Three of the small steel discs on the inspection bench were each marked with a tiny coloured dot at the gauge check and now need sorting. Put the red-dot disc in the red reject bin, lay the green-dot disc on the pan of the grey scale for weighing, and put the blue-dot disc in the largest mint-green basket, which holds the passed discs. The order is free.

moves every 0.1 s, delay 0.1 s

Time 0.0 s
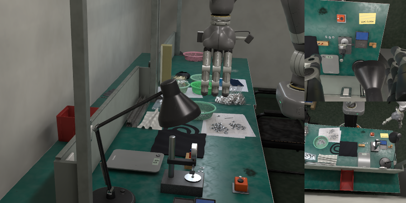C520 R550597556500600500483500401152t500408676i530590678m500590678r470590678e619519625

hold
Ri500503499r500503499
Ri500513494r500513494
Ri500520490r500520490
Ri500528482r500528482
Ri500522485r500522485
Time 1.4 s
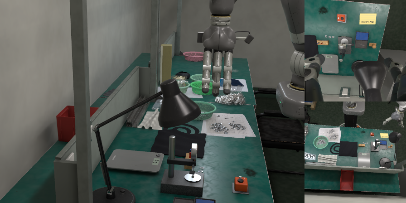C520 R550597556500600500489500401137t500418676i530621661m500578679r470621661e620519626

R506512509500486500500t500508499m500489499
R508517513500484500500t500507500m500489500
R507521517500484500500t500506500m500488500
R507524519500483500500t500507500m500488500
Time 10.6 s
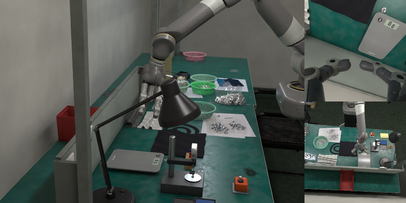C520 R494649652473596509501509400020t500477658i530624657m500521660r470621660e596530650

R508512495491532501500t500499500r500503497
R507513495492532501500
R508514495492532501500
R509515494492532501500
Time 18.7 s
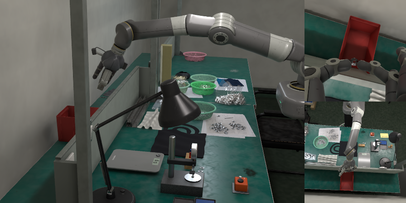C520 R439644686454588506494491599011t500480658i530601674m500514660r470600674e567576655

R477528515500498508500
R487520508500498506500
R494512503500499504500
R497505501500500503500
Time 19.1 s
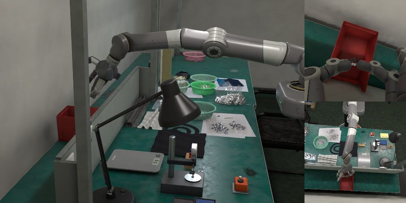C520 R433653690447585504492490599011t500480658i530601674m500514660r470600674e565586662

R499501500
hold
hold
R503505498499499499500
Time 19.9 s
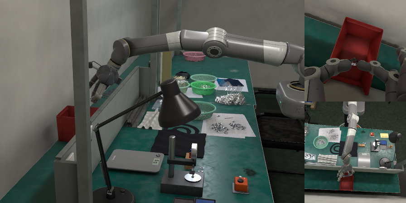C520 R434660689448585501489492599011t500480658i530601674m500514660r470600674e564587661

R500512500t500503499m500496498
R500507501t500501500m500499500
R501504501500500499500t500499500m500501500
Rt500497500m500502500
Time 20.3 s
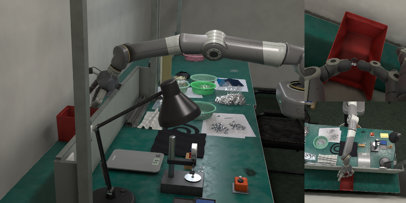C520 R434664689448585501489492599011t500480658i530601674m500514661r470600674e564589662

R500500500t500496500m500504500
Rt500496500i500509495m500507500r500509495
Rt500498500i500516490r500516490
Ri500518487r500518488
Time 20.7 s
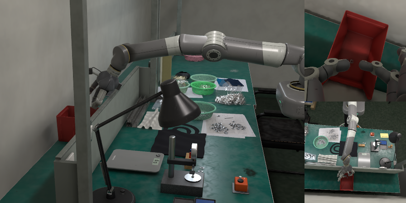C520 R434664689448586501489492599020t500476658i530605672m500519661r470604672e564590662

Ri500512491r500515489
R500496500i500510492r500510492
R500490500r500506495
R500481500i500504497r500504497
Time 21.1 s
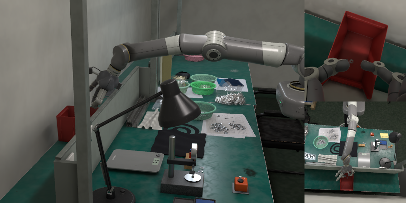C520 R434662689448586501489492599023t500476658i530623658m500522661r470622659e564588662

R501470499501499500500
R505464497502496498500
R512464492504492496500i500501499
R520470486506488495500e509466478
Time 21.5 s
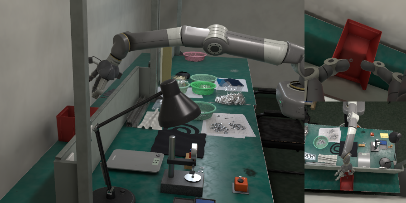C520 R437648688450587501483489598023t500476658i530623658m500522661r470625657e566579660

R530477479507487494500e515455469
R538483475508486494500e519451468
R543489473507485493500i500502498
R545496472507486493500
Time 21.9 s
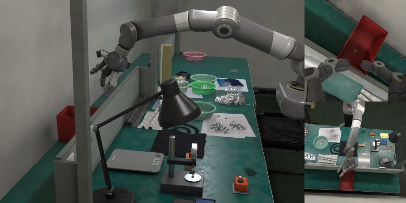C520 R450640679456590501464482591023t500476658i530623658m500522661r470625657e571563650

R545501472506486493500
R545504472506487493500
R545507474505487493500
R545511473505487493500
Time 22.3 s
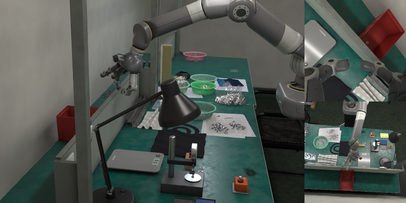C520 R472641665464593500442477579023t500476658i530623659m500522661r470625657e585543638

R545513474505487494500
R545514474504487494500
R545516474503488494500
R544518474503488494500e518487487
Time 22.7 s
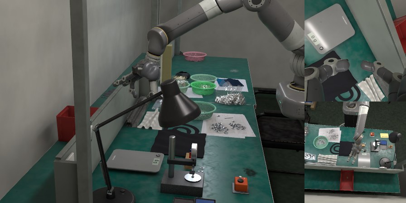C520 R489646655470595500428477566023t500476658i530623659m500522661r470625657e593535634

R543518475504488494500
R542519474504488494500
R541520474503488494500
R541520474502488494500
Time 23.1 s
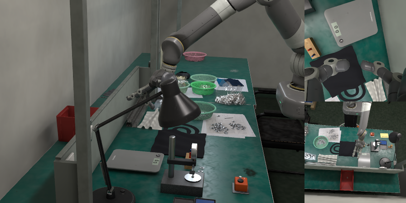C520 R511656642478598500414481548023t500476658i530623659m500522661r470625657e603529628

R540520473502488494500
R539520471502487495500
R538521472502487495500
R538522472502487494500
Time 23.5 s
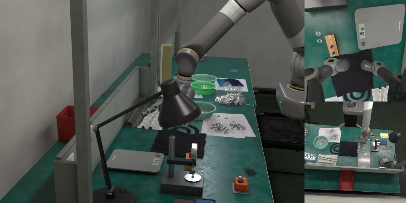C520 R528665629486599500406486530023t500476658i530623659m500522661r470625657e608526624

R536524471502486494500
R534527471501486494500
R532531473501485494500
R528534477501486495500
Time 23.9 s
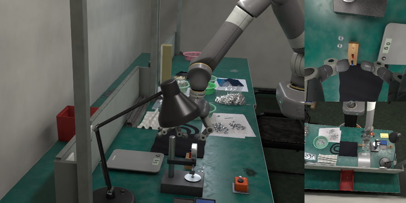C520 R542675618493600500401493511023t500476658i530623659m500522661r470625657e608528621

R521537481500488495500
R513535487499490496500
R506526494499493498500
R502514498499497499500
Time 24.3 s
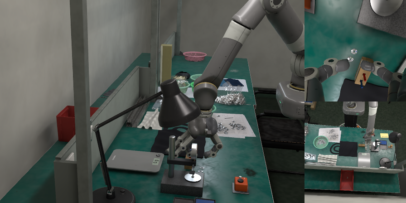C520 R550691611500600500400500493023t500476658i530623659m500522661r470625657e601535616

R501505500
R500501501500500500500
hold
R500500500
R500503499
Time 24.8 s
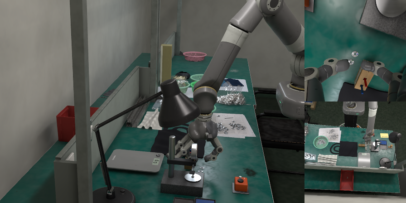C520 R550693611500600500400500491023t500476658i530623659m500522661r470625657e598538616

R500509499
R500516500
R500522500
R501523500
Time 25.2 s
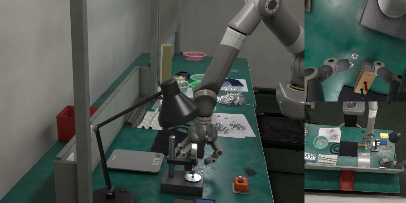C520 R550699610500600500400500491023t500476658i530623659m500522661r470625657e594543615

R500517500
R500509500
R500504500
hold
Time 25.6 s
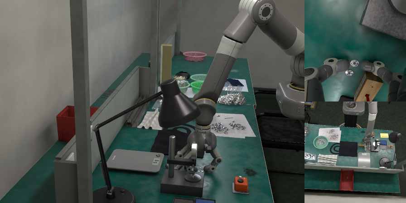C520 R550705610500600500400500491023t500476658i530623659m500522660r470625657e592546615

hold
Rt500505500i500502498m500496500
hold
Rm500496500
Rt500503501m500496501
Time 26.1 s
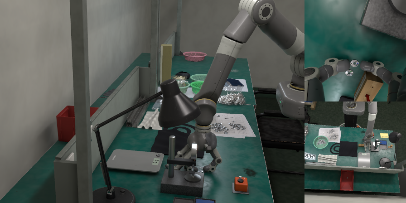C520 R550705610500600500400500491017t500479657i530622659m500519659r470625657e592546615

Rt500503501m500496501
Rm500496501
Rt500503500m500495500
Rt500500499m500499499
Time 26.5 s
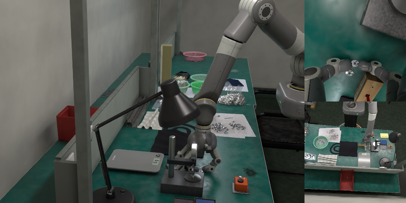C520 R550705610500600500400500491011t500481658i530622659m500516660r470625657e592546615

Rt500501499i500499500m500496498r500497503
Rt500502498i500495504r500493506
R501500500i500493505m500495498r500491508
R501497500t500503499i500493505r500492506
R502494500i500494505r500492506e505496497
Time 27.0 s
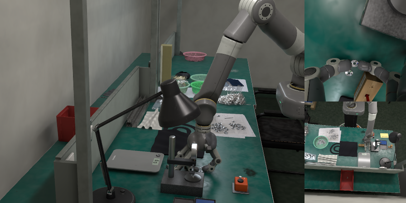C520 R550704610499600500400499491012t500480657i530617664m500515660r470619662e592545615

R502491501e506495497
R501489501
R500487500
R500489500i500499500r500503498
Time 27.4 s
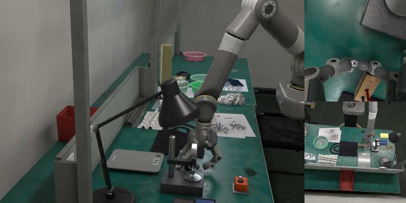C520 R550700610500600500400500491011t500480658i530611668m500515660r470608670e595542615

R500494500
hold
hold
hold
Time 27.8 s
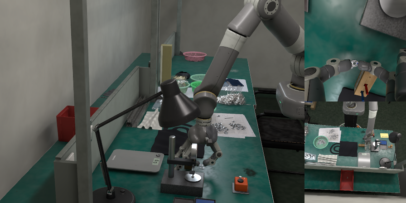C520 R550698610500600500400500491011t500480658i530605672m500515660r470610669e596541615

R500493502
R500486506500501501500
R501478517500503501500
R502472528500504501500
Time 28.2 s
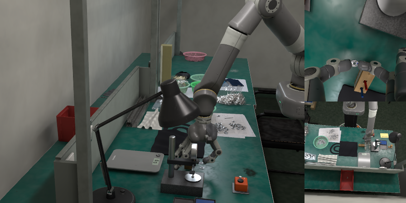C520 R551694612499600500400499492011t500480658i530604673m500515660r470610669e599536617

R502471539501504501500
R502475546501504502500
R502481548500504502500
R502486551500505501500
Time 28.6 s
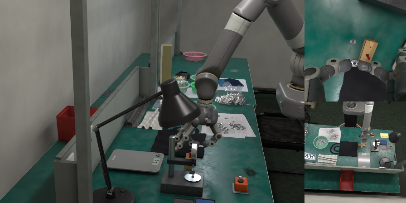C520 R551682630496600501400496499011t500480658i530604673m500515660r470610669e605527629

R502491552501505501500
R502495553501504502500
R503498553501504501500
R502500553501504501500
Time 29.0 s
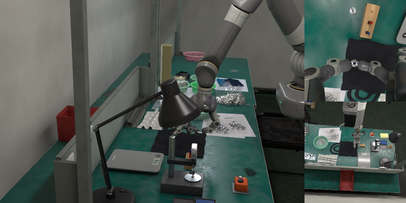C520 R552678650494600501400494505011t500480658i530604673m500515660r470610669e605524639

R502502553501504501500e495501527
R502502553500503502500e495502529
R502503554500503502500e495502531
R502503554501504502500
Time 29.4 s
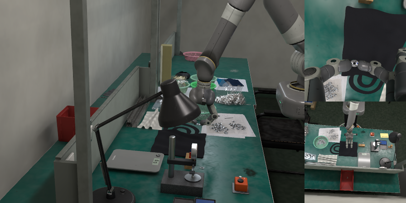C520 R554679677492600502401491511011t500480658i530604673m500515660r470610669e603524656

R502503553501504502500
R501503553501503501500
R502503553500503501500
R501503553500504502500
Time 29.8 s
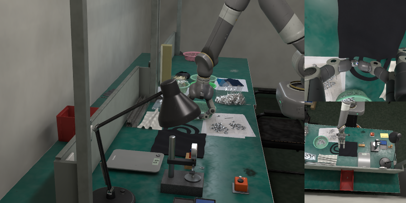C520 R555680698490599503402490515011t500480658i530604673m500515660r470610669e602526667

R502503553500504502500
R502503553500503502500
R501502553501503502500
R502502553501504502500
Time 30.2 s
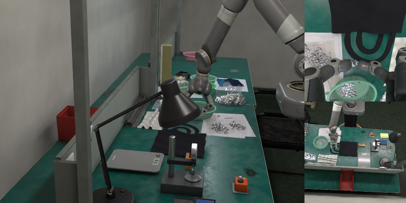C520 R555682722488599503403487520011t500480658i530604673m500515660r470610669e602530682

R501503553500504502500
R501503553500504502500
R501503553500504502500
R501503552501504502500e501518526
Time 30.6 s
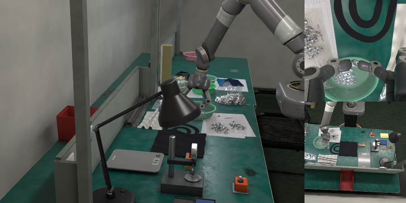C520 R556683745486599504405485526011t500480658i530604673m500515660r470610669e603536695

R501504550501504502500e501518525
R501505544500504503500e502518524
R501505532500503503500
R501505518501503502500
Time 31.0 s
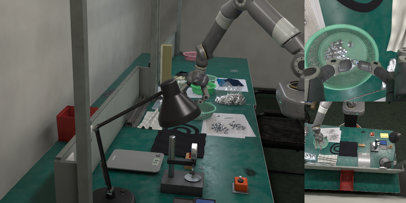C520 R557685769483598504407482533011t500480658i530604673m500515660r470610669e604546709

R500503507501502501500
hold
hold
hold
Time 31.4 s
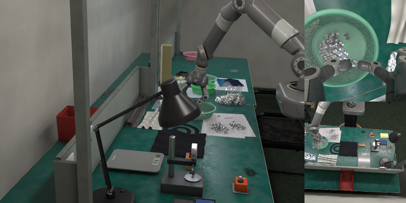C520 R557686772482598505408481534011t500480658i530604673m500515660r470610669e604547710

hold
hold
R500506500
R501514500501500500500
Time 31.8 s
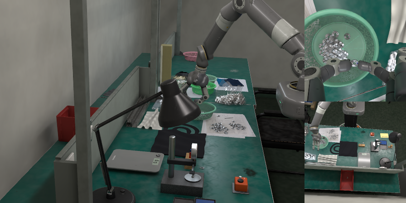C520 R557687772482598505408481534011t500480658i530604673m500515660r470610669e604547710

R501522499
R500526499
R500522500
R500515500i500505497m500497499r500501500
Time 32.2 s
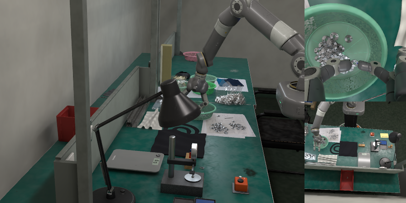C520 R557696772482598506408481534011t500480658i530604673m500515660r470610669e602552713

R500508500t500501500i500502499m500499500
R500503500t500499500i500500501m500501500
Rt500497500i500498501m500502500
Rt500496500m500504500r500499501
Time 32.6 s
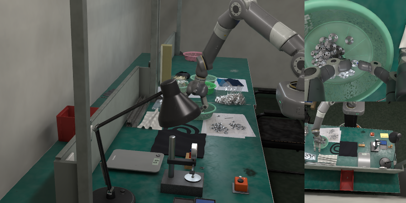C520 R557699772482598506408481534012t500480658i530605672m500515660r470610668e602555715

Rt500496500i500508495m500506500r500505496
Ri500514490r500509493
Ri500512492r500506495
R500497500r500507495
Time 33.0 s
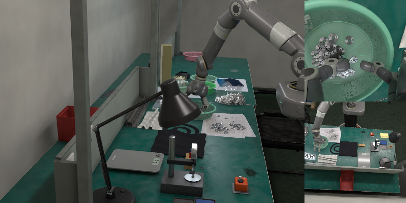C520 R557699772482598506408481534022t500476658i530614666m500521660r470614666e602555715

R500491500i500505496
R500481500i500507494r500505496
R500471499i500508493r500505496
R500469499500501499500r500505496
